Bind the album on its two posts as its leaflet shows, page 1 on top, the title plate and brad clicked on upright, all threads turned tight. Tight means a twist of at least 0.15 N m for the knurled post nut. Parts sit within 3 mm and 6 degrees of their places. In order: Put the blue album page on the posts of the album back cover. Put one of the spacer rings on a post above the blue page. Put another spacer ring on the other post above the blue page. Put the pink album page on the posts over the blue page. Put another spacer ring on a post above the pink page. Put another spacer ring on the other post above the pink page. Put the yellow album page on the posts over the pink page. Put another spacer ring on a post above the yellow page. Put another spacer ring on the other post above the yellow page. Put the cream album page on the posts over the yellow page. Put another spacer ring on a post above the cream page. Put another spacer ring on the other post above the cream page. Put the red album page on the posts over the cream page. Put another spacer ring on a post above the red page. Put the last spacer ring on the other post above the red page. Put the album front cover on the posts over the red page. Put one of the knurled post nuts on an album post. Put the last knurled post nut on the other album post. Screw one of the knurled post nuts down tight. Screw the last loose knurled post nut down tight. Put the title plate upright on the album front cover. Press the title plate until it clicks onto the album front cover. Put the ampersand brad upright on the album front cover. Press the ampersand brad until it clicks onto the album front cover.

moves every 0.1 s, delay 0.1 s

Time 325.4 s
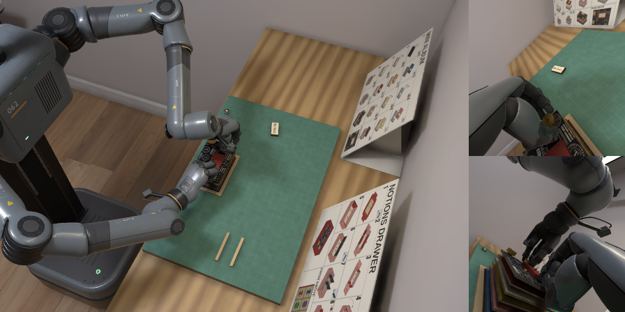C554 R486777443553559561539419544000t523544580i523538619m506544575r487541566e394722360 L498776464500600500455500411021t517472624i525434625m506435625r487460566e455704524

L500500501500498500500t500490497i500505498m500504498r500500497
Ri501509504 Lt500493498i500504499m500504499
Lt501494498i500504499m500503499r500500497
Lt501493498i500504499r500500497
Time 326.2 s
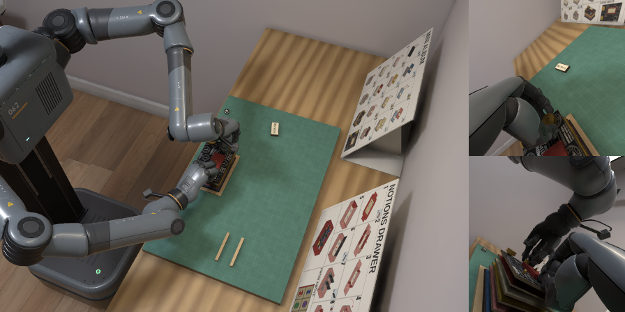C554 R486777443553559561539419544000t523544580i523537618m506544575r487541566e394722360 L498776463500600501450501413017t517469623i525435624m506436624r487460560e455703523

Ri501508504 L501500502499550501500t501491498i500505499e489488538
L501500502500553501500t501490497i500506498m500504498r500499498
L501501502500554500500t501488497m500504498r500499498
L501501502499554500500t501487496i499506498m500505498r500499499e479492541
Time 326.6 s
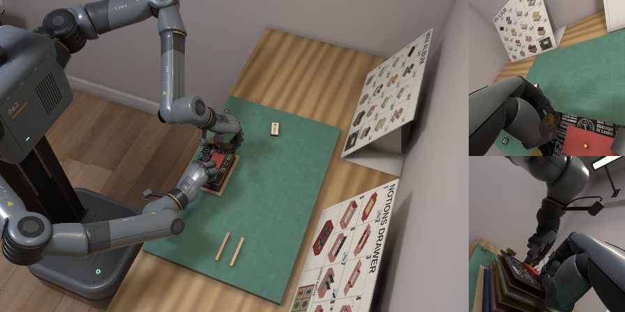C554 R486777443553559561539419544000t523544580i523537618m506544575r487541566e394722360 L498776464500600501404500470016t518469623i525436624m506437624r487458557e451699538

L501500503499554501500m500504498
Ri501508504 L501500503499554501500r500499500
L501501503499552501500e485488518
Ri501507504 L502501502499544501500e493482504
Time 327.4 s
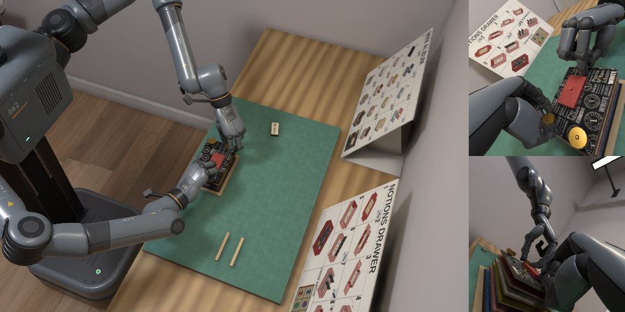C554 R486777443553559561539419544000t523544580i523537618m506544575r487541566e394722360 L497776464500600500449500586015t518468622i525435624m506437624r486457557e440690553

L503500501501526500500t499489497i499508498e507503491
L502500501501527500500
Ri501507503 L502500501500527501500
L502501502500532501500
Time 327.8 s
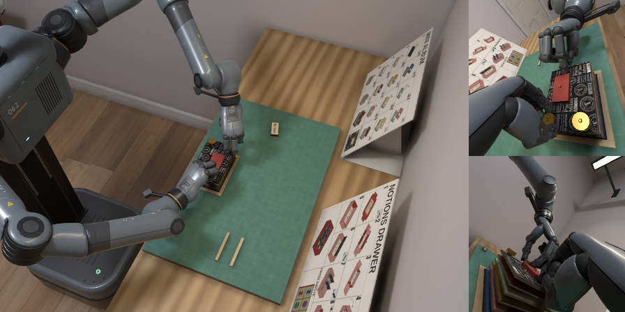C554 R486777443553559561539419544000t523544581i523537618m506544575r487541566e394722360 L497776464501600501486499599016t518468623i525435624m506437623r486457557e443691550

Ri501508504 L502501502501543501500e517521477
L502501502501552501500
L502501501500555501500
Ri501507504 L501501501500555501500e518518451
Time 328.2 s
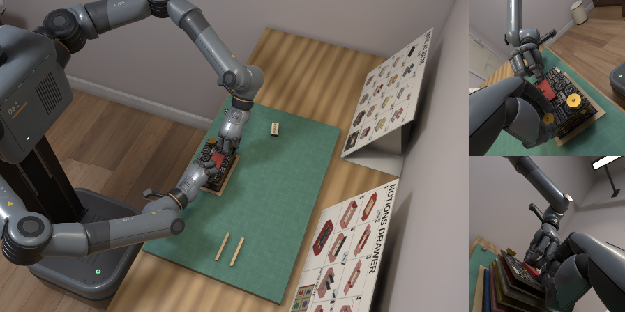C554 R486777443553559561539419544000t523544580i523537618m506544575r487541566e394722360 L498776464501600500551500586016t517468623i525435624m506437624r486457557e449700541

L501501501501555501500
L501501501502555501500
L500501501502555501500e505508449
Ri501508504 L500501501501555500500
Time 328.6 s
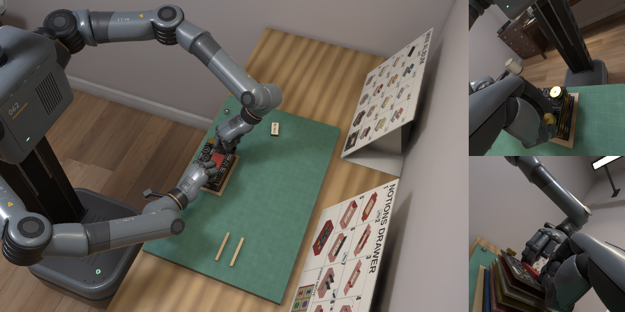C554 R486777443553559561539419544000t523544580i523537618m506544575r487541566e394723359 L499776464500600499598500520016t517468623i525436624m506437624r486457557e456707520

L500501500501555500500
L500500500502551500500t500493498i500503499m500502499e499500479
L500500501502544500500t500499500i500501500m500501500
L500500501501532500500t500501500i500499500m500499500
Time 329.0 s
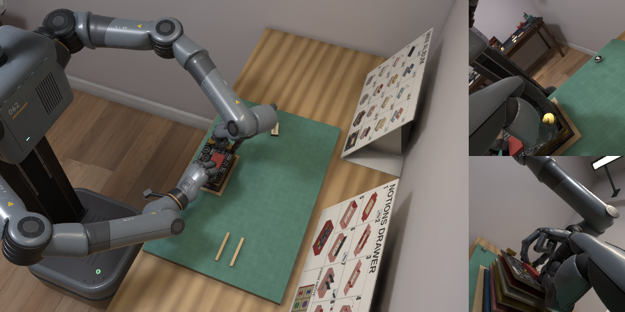C554 R486777443553559561539419544000t523544580i523537618m506544575r487541566e394722360 L499776464500600499584499445016t517469623i525435624m506437623r486457557e456708507

L500500501501516500500t500501500i500499500m500498500
Lt499502500i500498500m500497500
Lt500502500i500497500m500497500
hold
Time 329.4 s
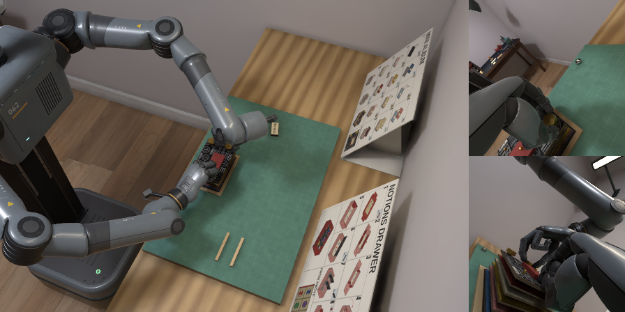C554 R486777443553559561539419544000t523544580i523537618m506544575r487541566e394722360 L498776464500600500570500429021t517472623i525433624m506434624r486457557e456707506

L501501502500493500500t500502500i500499500e501498498
L501501502500479500500t500502500m500498500r500502504
L501501502500464500500t500502500m500498501r500501505
L501502503500453500500t500502500i500499500r500501505
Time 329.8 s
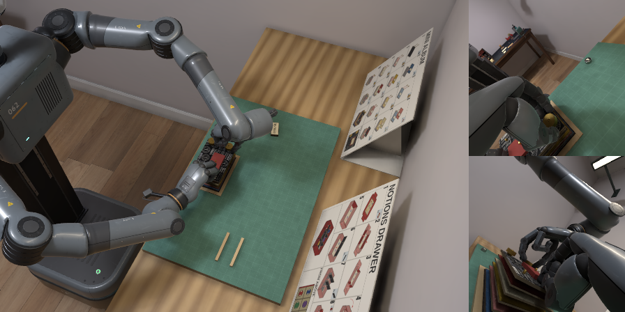C554 R486777443553559561539419544000t523544580i523537618m506544575r487541566e394722360 L498776464500600500584500446025t517474623i525432624m506432624r487458559e456707506

L501501503500448500500r500501505e501499522
L501501503500446500500r500501505
L501500503499446500500r500501504e498493543
L501500503499446499500
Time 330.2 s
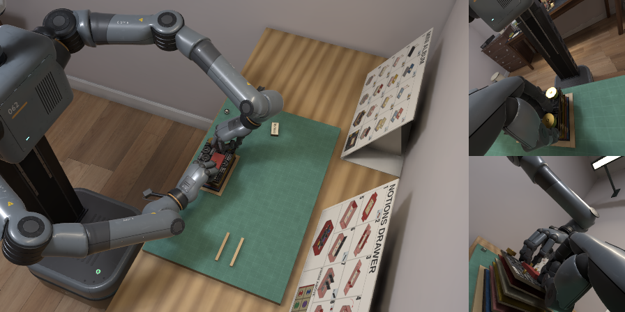C554 R486777443553559561539419544000t523544580i523537618m506544575r487541566e394722360 L498776464500600501598500522028t517475623i526431624m506431624r487459565e456708515

L501500503499446499500e489485553
L500500502499446500500
L500501502499445500500
L500501502499446499500e479478541
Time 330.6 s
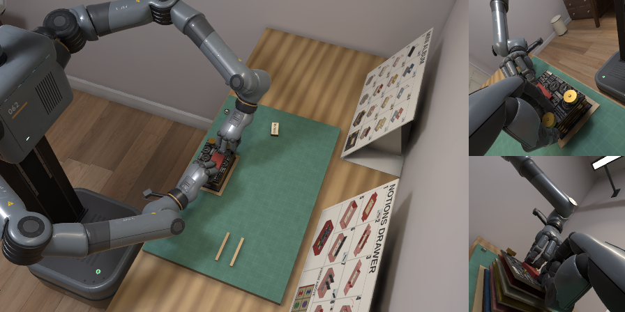C554 R486777443553559561539419544000t523544580i523537618m506544575r487541566e394722360 L498776464500600502550499587028t517475623i526431624m506431625r487460567e452702536

L500500502499451499500
L499500501498462499500
L500500500499470499500e489480510
L500501500499473499500e493475500
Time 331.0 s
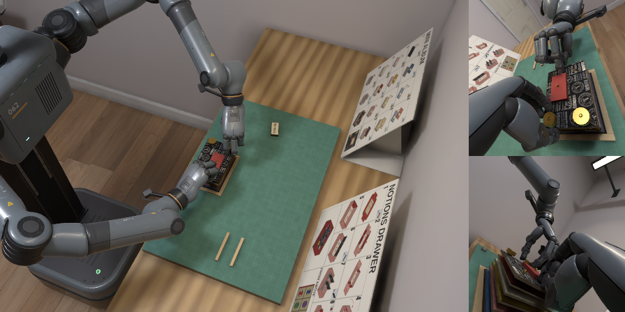C554 R486777443553559561539419544000t523544580i523537618m506544575r487541566e394722360 L498776465500600501485499599028t517475623i526431624m506431625r487460567e444693550

L500500500499474500500
Ri501507504 L499500501499476500500
L499501501500477500500e496503508
L499501500500477500500
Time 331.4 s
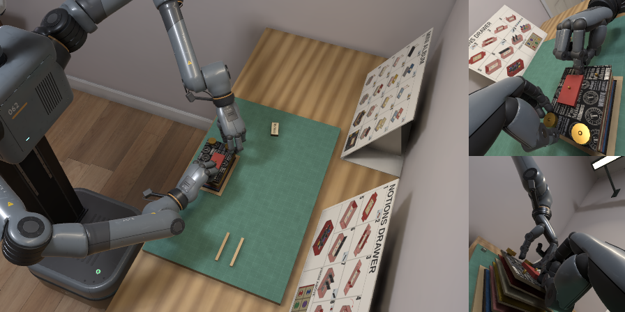C554 R486777443553559561539419544000t523544580i523537618m506544575r487541566e394722360 L497776464500600501449499586028t517475623i526431624m506431625r487460567e441684550

L501501501499475500500
L502501500499468500500
L502501500500459499500
Ri501508504 L501500499500452499500e512507485
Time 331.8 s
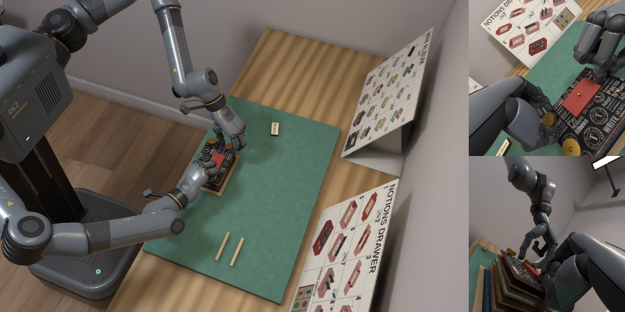C554 R486777443553559561539419544000t523544580i523537618m506544575r487541566e394722360 L497776464499600501417499556028t517475623i526431624m506431625r487460567e441690553

L502500499499448499500
L502500499499446499500e520504465
L502501500500446500500
L501500500501446500500
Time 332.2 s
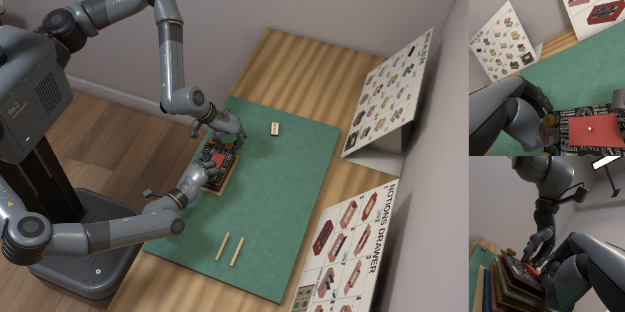C554 R486777443553559561539419544000t523544580i523537618m506544575r487541566e394722360 L498776464500600499402500480028t517475623i526431624m506431625r487460567e447693544

L501501500501445500500e516507454
L501501500500449500500
L500500500500457501500
L500501501501470501500
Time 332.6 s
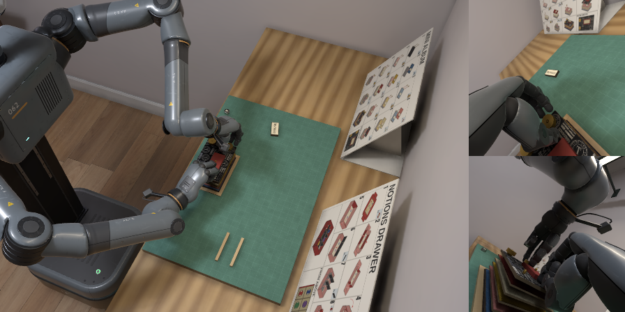C554 R486777443553559561539419544000t523544580i523537618m506544575r487541566e394722360 L498776464501600500445500417028t517475623i526431624m506431625r487460567e454697526

L500501501501487501500
hold
L501500502500500500500
hold
hold
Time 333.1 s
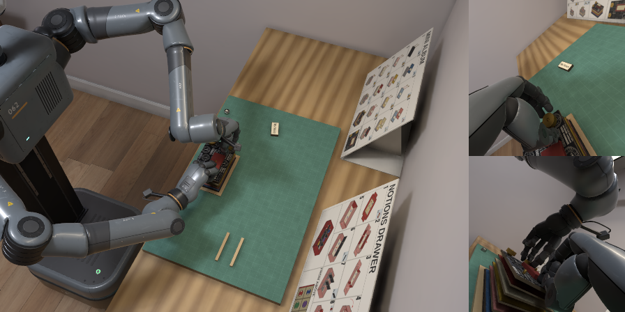C554 R486777443553559561539419544000t523544580i523537618m506544575r487541566e394722360 L498776464500600501461501408028t517475623i526431624m506431625r487460567e455699520

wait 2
L501501502t500498500i500502500m500503500
Lt500492500i499507500m500508500
Lt500489500i499511500m500511500
Lt500496499i500501500m500502499
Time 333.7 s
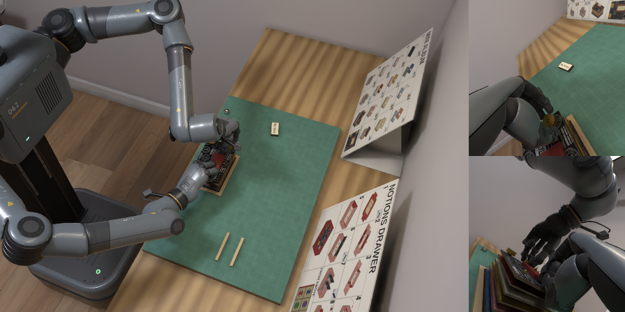C554 R486777443553559561539419544000t523544580i523537618m506544575r487541566e394722360 L498776464500600501461501408019t517471623i525435625m506436625r487460567e455699520

Lt501484494i500505497m500505496r500500498
Lt504470487i499512495m500512493r500500497
Lt505463482i499518493m500517491
Lt505465483r500500497
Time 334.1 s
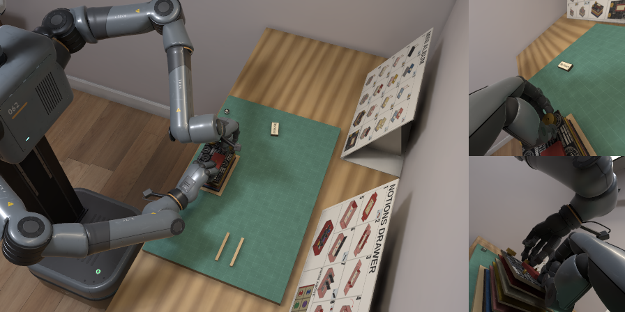C554 R486777443553559561539419544000t523544580i523537618m506544575r487541566e394722360 L498776464500600501461501408015t517468622i525436624m506437624r487460564e455699520

Lt506464483i498520493m500518492r500500497
Lr500500497
Lt506464482r500500497
L501500502499502500500t506465483i499518493m500516492
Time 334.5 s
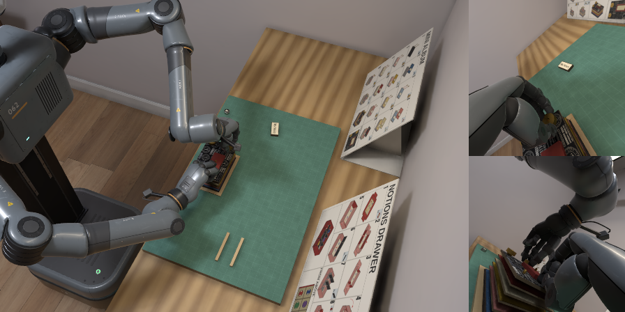C554 R486777443553559561539419544000t523544580i523537618m506544575r487541566e394722360 L498776464500600501461501408014t516468623i525436624m506438624r487460561e455699520

L501500502499511500500t505471488i499515495m500513494r500499497e498493508
L501500501500523500500
Ri501507504 L501500502500537500500t506467485i499518494m500515493
L502500502500547501500t505470487i499516494m500513494r500499499
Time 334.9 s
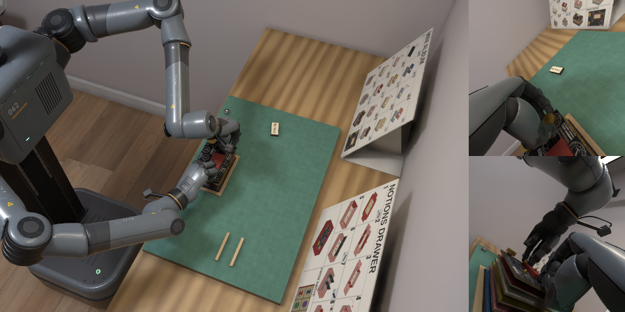C554 R486777443553559561539419544000t523544580i523537618m506544575r487541566e394723360 L498776464500600500439501420015t517468623i525436624m506438624r487459558e455697523

L501500502500551501500t504472489i499515495e487491539
L501501502499552500500t504468486i499517494m500514494r500499499
L501501502499553500500t505465483i498519493m500515493e480493542
L501501502500553501500t505463481i498520492m500516492
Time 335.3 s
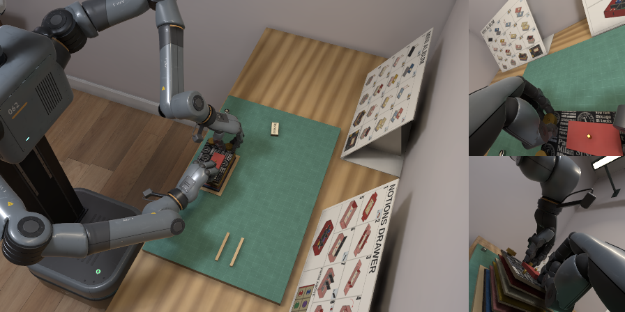C554 R486777443553559561539419544000t523544580i523537618m506544575r487541566e394722360 L497776464500600500401500486014t517468623i525436624m506439624r486458557e449694540

L501501502500552501500
Ri501508504 L501501502499551501500e484492522
L501501502499542501500
L501501502499532500500e496485499
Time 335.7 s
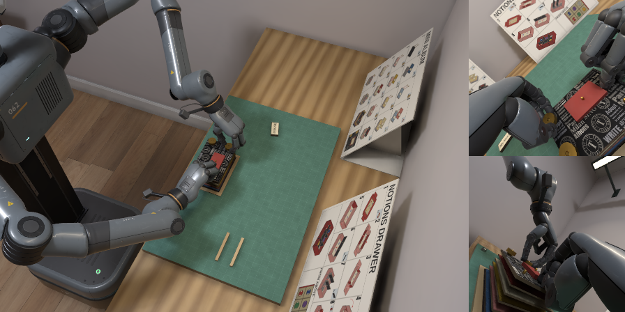C554 R486777443553559561539419544000t523544580i523537618m506544575r487541566e394722359 L497776464500600501414499552014t518468622i525436624m506439624r486457556e441691553

Ri501509504 L501500501499527501500
L501500501500525501500
L502500502500524500500t504468485i498519493m500514493e503488489
L502500502500522500500t504469486e504504497
